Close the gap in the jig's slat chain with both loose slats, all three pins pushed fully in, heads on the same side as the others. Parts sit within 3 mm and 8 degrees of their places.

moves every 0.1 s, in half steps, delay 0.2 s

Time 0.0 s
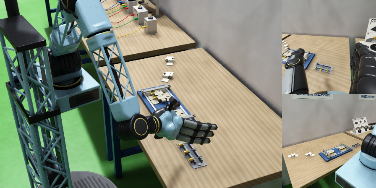C533 R537718535575532558557514419152t500408676i530590678m500590678r470590678e444605556

hold
Ri500503499r500503499
Ri500513494r500513494
Ri500520490r500520490
Ri500528483r500528483
Ri500522485r500522485
Ri500512491r500512491
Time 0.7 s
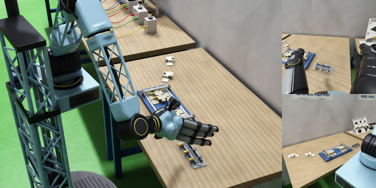C533 R537718535575532558557514419152t500408676i530606671m500590678r470606671e444605556

Ri500506495r500506495
Ri500503497r500503497
hold
R498504519500496500500t500504500m500497500
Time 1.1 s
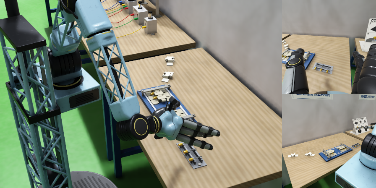C533 R537718535575532558557514419152t500407676i530623659m500590678r470623659e444605556

R497510546499490502500t500507500m500493500
R498516574496484502500t500510500m500490500
R498522594495478504500t500510500m500490500
R495524605495474504500t500510499m500490499
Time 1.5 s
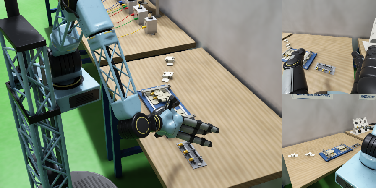C533 R536719542572533561560514421148t500413676i530621660m500585679r470621660e445605557

R498524607495470504500t500508499m500490499
R498524607492466504500t500507500m500489500
R496524606492462504500t500506500m500489500
R496524606490462503500t500507500m500489500
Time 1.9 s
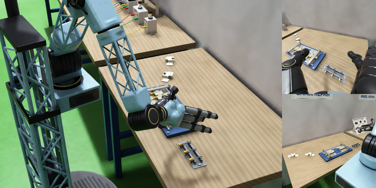C533 R536724562560536571572512432126t500423676i530621660m500573678r470621660e449603562

R499524606490460503500t500507500m500489500
R499524608490458503500t500508499m500489500
R499524608489456501500t500508499m500489500
R499524608487456500500t500509500m500488500
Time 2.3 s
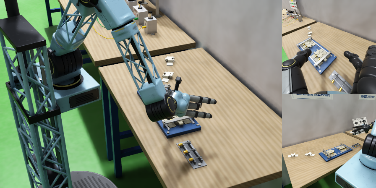C533 R535730588535543583590510457103t500431676i530621660m500558678r470621660e457603567

R499522608487456500500t500509500m500488500
R499522608488456499500t500510500m500490500
R499524608490454497500t500510500m500495500
R498524610490454497500t500509500m500497500
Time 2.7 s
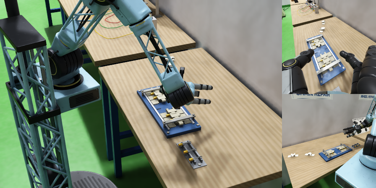C533 R534736611507550586599507488079t500441676i530621660m500544678r470621660e467605575

R499522613488454496500t500510500m500498500
R499522613489454494500t500510500
R497522612491454493500t500503500i500503497m500493499r500503497
R498524610491456493500t500512498i500500499m500479495r500500499
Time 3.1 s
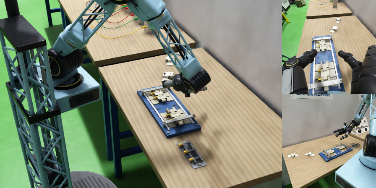C533 R533741635479557579597505522065t500452676i530621660m500540678r470621660e478607585

R496524613491458493500t500502500i500504497m500501500r500504497
R496524613492458491500t500504500m500501501
R496524613495458491500t500499501i500503497m500512503r500503497
R497522612495460491500i500504496m500506501r500504496
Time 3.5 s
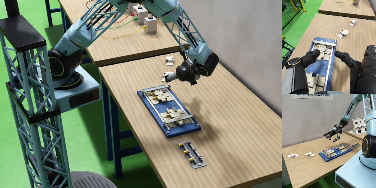C533 R532746659458563565585502553048t500459675i530620662m500531677r470620661e489611599

R496522613495464491500i500504496r500504496
R494524612495466491500i500503497r500503497
R493524611497466490500i500503497r500503497
R494524612499468492500
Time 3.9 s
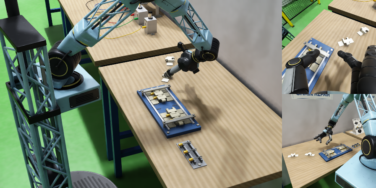C533 R531752683445569548566500575057t500458676i530620661m500539678r470620661e498617615

R493526611499472492500i500503497r500503497
R494532609499476492500i500503497r500506494
R493538606501478493500i500503497
R493542588499484494500i500504497r500507494
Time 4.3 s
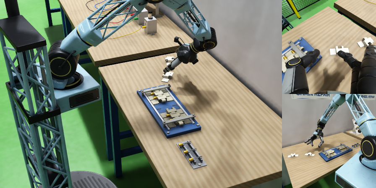C533 R530758706440572533547498588057t500458676i530618663m500539678r470618663e505624632

R495542562
R497528533r500503497
R499512512i500505496r500503497
Ri500505496
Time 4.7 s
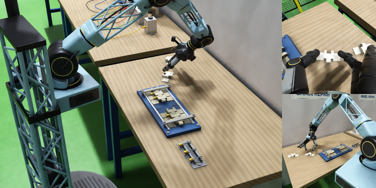C533 R529766723439574527538498593057t500458676i530619662m500539678r470623659e510634647

Ri500504496r500505496
hold
Ri500503497r500503497
Ri500503497
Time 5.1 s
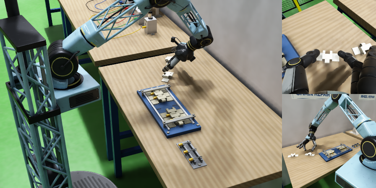C533 R529767724439574527538497592057t500458676i530622659m500539678r470623658e510635647

hold
hold
R501514498
R502534494i500503497
R503548492
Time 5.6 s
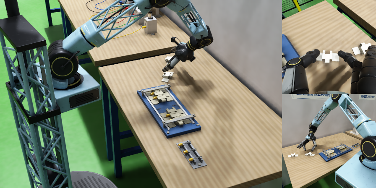C533 R529767724439574527538497592057t500458676i530621660m500539678r470625657e510635647

R502546494
R500538497i500503497
R500526500
R500514500i500503497
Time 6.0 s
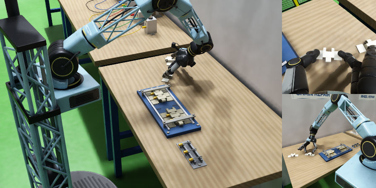C533 R529776723439574527538498592057t500458676i530620661m500539678r470625656e514640648

Ri500503497
R500502500i500503497
Ri500503497
hold
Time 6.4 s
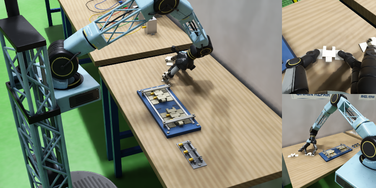C533 R529779723439574527538498592057t500458676i530618663m500539678r470625656e515643648

Ri500505496
Rt500501500
hold
Ri500506494m500499500
Rt500504500m500496500
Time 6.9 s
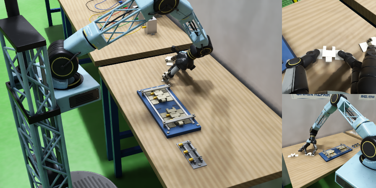C533 R529779723439574527538498592057t500459676i530619662m500539678r470625656e515643648

Rt500508500m500492500
Rt500510500m500495500
Rt500505500m500495500
Rt500506500m500500499
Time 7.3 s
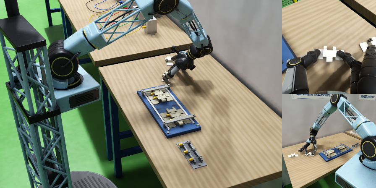C533 R529779723439574527538498592049t500462676i530619662m500534678r470625656e515643648

Rt500506498i500505496m500489497r500498502
Rt500517495i500501499m500473491r500493506
Rt500525491i500497502m500460484r500493506
Ri500493506m500464485r500492506
Rt500522493i500494505m500466487r500492506
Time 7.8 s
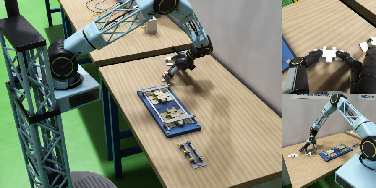C533 R529779723439574527538498592038t500468675i530620661m500530677r470623658e515643648

Rt500520494i500496503m500470489r500492506
Rt500518494i500496503m500472490r500492505
Rt500516496i500497502m500475492r500492505
R500482497t500515496m500476492r500492505
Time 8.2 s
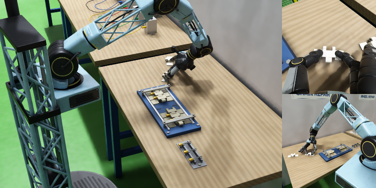C533 R529780723439574527538498592037t500469675i530611668m500529677r470613666e515643648

R500454497r500492505
R499422492t500515496i500499500m500477493r500492505
R498404483t500514496i500499501m500478493r500493504
R496408459500508500500i500497501
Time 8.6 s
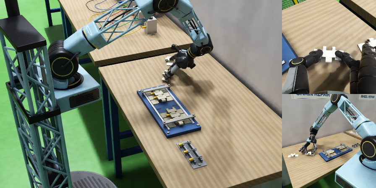C533 R529775722439575527538497592037t500469675i530608670m500529677r470604672e513639647

R497428429500518503500t500513496i500496502m500479493
R496454404500524503500i500497502m500479494
R496476391500528503500i500495503r500499500
R491490387500532503500
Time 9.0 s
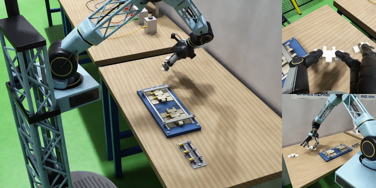C533 R528757714441575531544497590037t500469675i530604672m500530677r470598675e505624638

R491498387500536500500i500499500m500480494r500499500
R494500387500538500500t500512497i500499500r500498501
R493500388499538502500t500508498i500499500m500487496r500497501
R491500387499538502500t500504499i500496502m500492498
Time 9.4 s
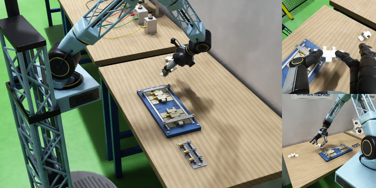C533 R527754690450574545564497576038t500469675i530600674m500530678r470597676e496614621

R491500387499536502500t500505499i500496502
R493504388500534500500t500507499m500489498
R493514391500530500500t500509498m500486497r500501500
R493528398499526502500t500511497m500484495
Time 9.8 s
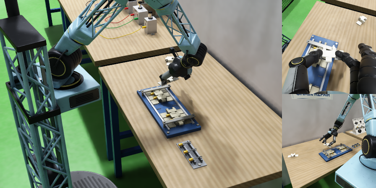C533 R526753666465574557584498555039t500468675i530598675m500530678r470594677e486607606

R496542408499522502500t500511497i500499500m500482495
R496548431500514500500t500513496m500481494
R499544456t500511497i500499500m500485495r500499500
R498530480t500508498i500499500m500487497
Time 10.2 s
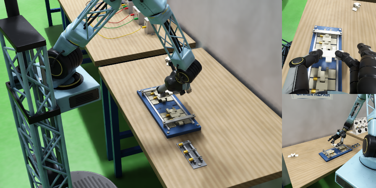C533 R524759645477574563593498537038t500468676i530596676m500530678r470595676e482608593

R499512494t500507498m500489497
Rt500506499m500491498
Rt500505499i500502499m500492498r500503499
Ri500504498r500505498
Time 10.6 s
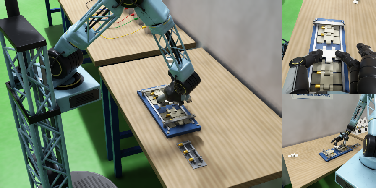C533 R524766638478574564594497535038t500468676i530594676m500530678r470594677e485612588

R500500500i500505498r500505498
Ri500504498r500504498
hold
hold
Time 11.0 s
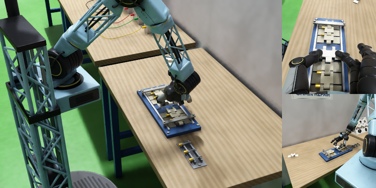C533 R524766638479574563594497535039t500468676i530598674m500530678r470598675e485611588

R500506497i500502499m500493498r500502499e505502504
R499510494
R500512497
R500512497
R500514500
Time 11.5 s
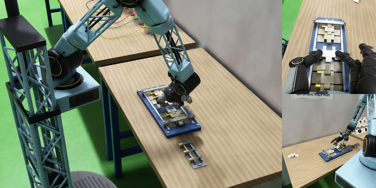C533 R524767638478574563594497535039t500468676i530601673m500530678r470601673e486612589

R500514500i500499501m500491498r500499500
R500514500
R500514500
R500514500
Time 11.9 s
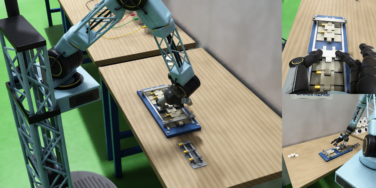C533 R524770638478574563594498535039t500468676i530601673m500530678r470601673e488614588

R500514500
R500512500
R500508500
R500504500
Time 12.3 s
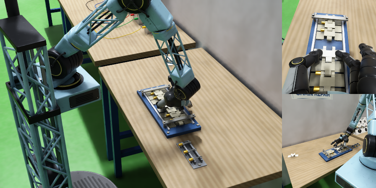C533 R524773638478574563594498535039t500468676i530600674m500530678r470600673e490617587

Rm500492498
hold
Ri500499500r500499501
Ri500500499
Rt500505499r500501500
